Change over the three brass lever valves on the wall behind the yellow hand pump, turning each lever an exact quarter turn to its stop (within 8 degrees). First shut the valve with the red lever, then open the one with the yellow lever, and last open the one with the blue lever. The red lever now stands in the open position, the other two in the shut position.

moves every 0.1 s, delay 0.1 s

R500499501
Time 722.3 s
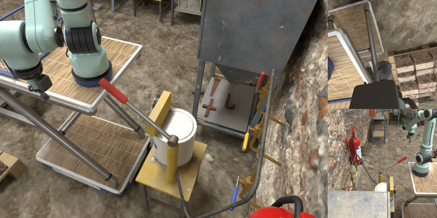C548 R410620372500600500462500407040e420515447

R510501500498498499500
R525505498494496498500
R539508497491494497500
R549510496489493495500
R553511496489493494500
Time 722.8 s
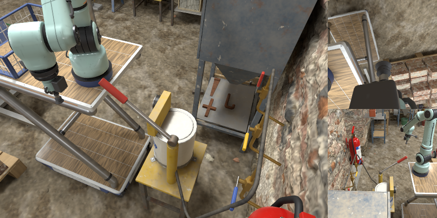C548 R423623371504599490469492405040e421515449

R554511497490493493500
R554511498491493492500
R554511500492494491500
R555511501493494490500
R555511503493494490500
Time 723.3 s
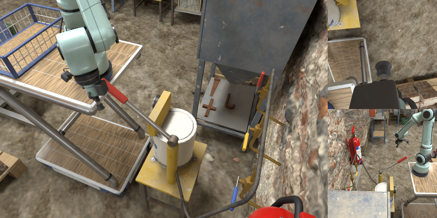C548 R453630370520595475478480404040e424515445

R554511504494495490500
R554510506496496490500
R555510508497496490500
R554510511497495489500
R553510513497496490500
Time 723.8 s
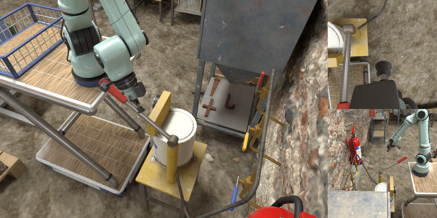C548 R483636373539587470483475405040e433517435

R553510514498496490500
R554510517499496490500
R551509517500497490500
R551509520500496491500
R550509522500496491500
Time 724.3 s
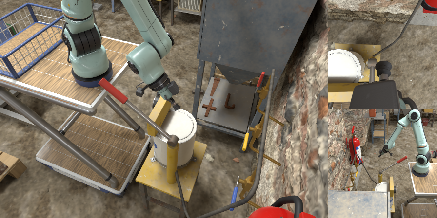C548 R512642381556578472485476404040e445522424

R549509524501497491500
R548509525501497491500
R547509527501497492500
R546508529502497492500
R545508531502497492500
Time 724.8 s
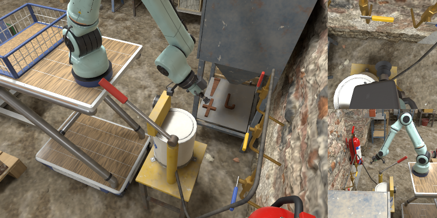C548 R540648395569569477487480403040e461530418

R544508533502497492500
R543508534502497492500
R542508535503497493500
R541508537503497493500e529522500
R539508538503498493500e528523501
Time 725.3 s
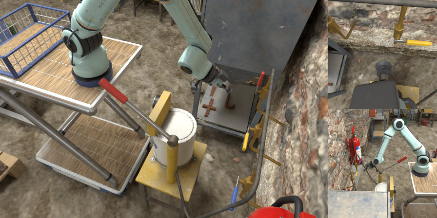C548 R564653414579559484490487401040e478541417

R538508539503498493500e528523504
R537507541503497493500e528523508
R535507542503497494500e527523510
R534507543503498494500e526524512
R533507543503498494500e526525514
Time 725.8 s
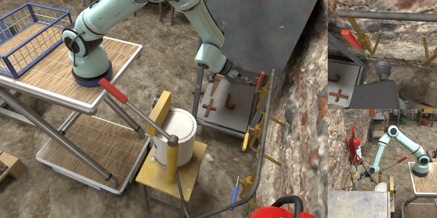C548 R585658436586550491493494400040e493554421

R530507543503498494500e524525515
R525506539503498495500
R520505532503498496500
R512502520
R504500508
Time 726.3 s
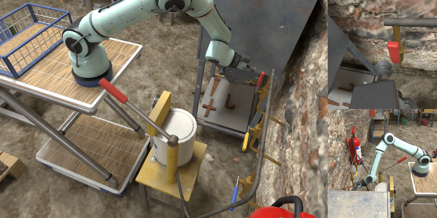C548 R599662457590543497496500400040e505566429

hold
hold
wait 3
R498497500
hold
hold
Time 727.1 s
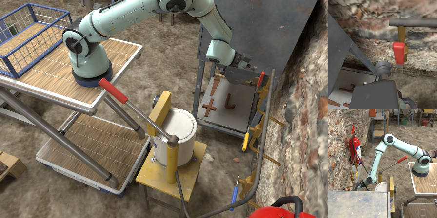C548 R599662457590542497496500400040e506566430

R501500500
R510504500
R520509501
R525510501
R523510499
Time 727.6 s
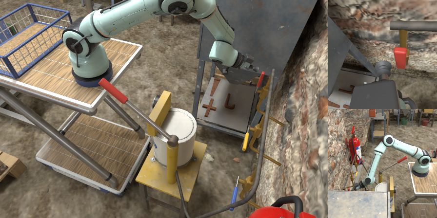C548 R604664457590543497496500400040e508570431

R517508494
R510505488e504512491
R501502483e499506486
R494500480
R490501475500502499500
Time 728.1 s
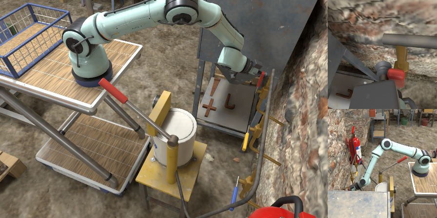C548 R612668453590543497497500400040e511576430

R488504468500504500500
R488509468500504500500
R490513469500504500500
R491518470500503500500
R492521472500503499500
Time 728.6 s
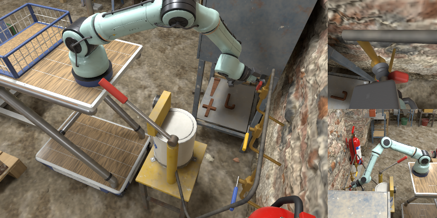C548 R608671441590543492491500400040e509576423

R493524474500504499500e502520483
R494527477499504500500e503522486
R495528482499504500500e505523490
R494527487500504500500
R495525490500503500500
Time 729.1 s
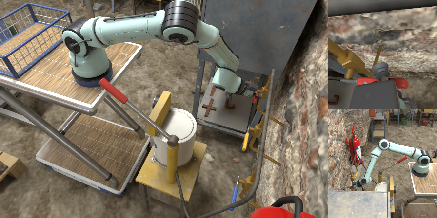C548 R605683431590542486485500401040e511586417

R496522493500502500500
R496515496
hold
hold
R494496496
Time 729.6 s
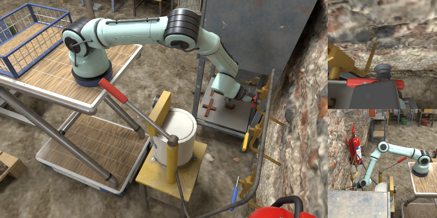C548 R605689429589543483481500402040e512591417

R492483495500500499500
R485475490500501498500
R473474487500501499500
R463481483500502499500e481476481
R461490478500503500500e481483478
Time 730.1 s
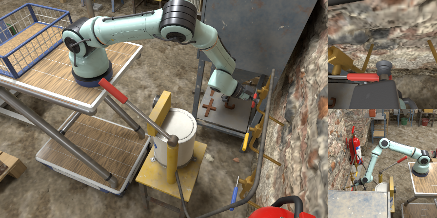C548 R598681425588543481479500402040e508581414

R465499468500505500500e483492477
R470508460500506500500e486501476
R475514456500506500500e488508475
R478517455500506500500e490512476
R480519455500506500500e490514476
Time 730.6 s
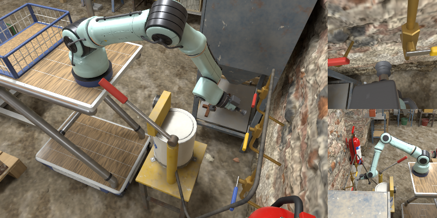C548 R581682406586543473470500405040e499578401

R482518455500506500500e490515477
R488519456500506501500e491517480
R495518458500505501500
R506518463500504500500
R515514470500503500500
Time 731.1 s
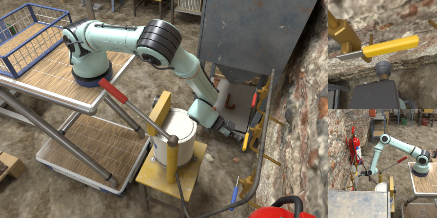C548 R574693382583544464460500408040e495587390

R517506479500502500500
R513497485
R507487492
R502479499
R502470501
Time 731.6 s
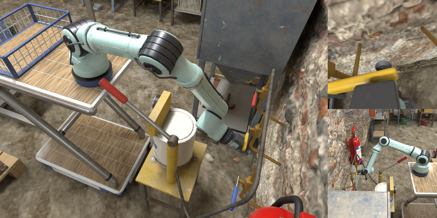C548 R581696371581544462457500410040e496592389

R503466503500499500500
R505465507500498500500e493473506
R506465510500498501500e494474508
R507467514500498501500e497474512
R509468518500497500500
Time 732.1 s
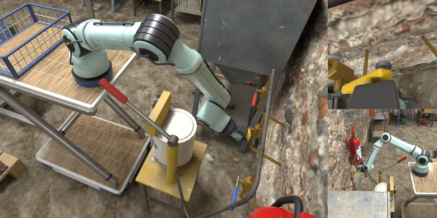C548 R582682373582543463459500409040e493580391

R511472522
R512476525501498501500
R512480527
R512484527500498501500
R511488526
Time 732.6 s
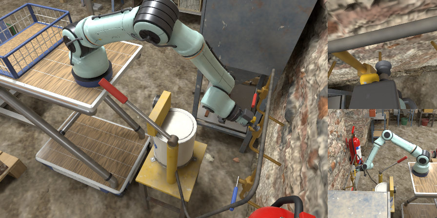C548 R586671383584543466463500407040e494572398

R509492523500499501500
R506494517
hold
hold
R496494500
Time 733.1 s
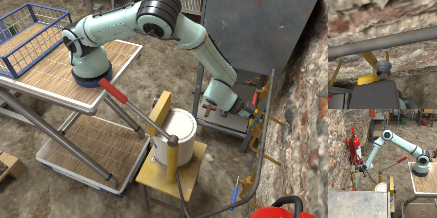C548 R589670388585543468465500406040e495570402

R487494490500501501500
R473494482500503501500e484490488
R465495481500504500500e480489485
R461498477499505500500e479491483
R461504472499505500500e480497481
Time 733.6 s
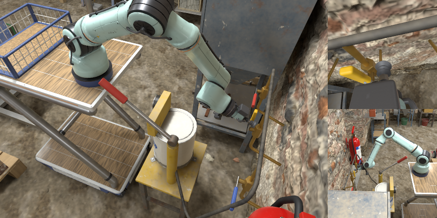C548 R579667382584543466463500407040e489566397

R467512465500506499500
R474519460500507499500
R478523458499507499500
R480523458499507499500
R481523458500507500500
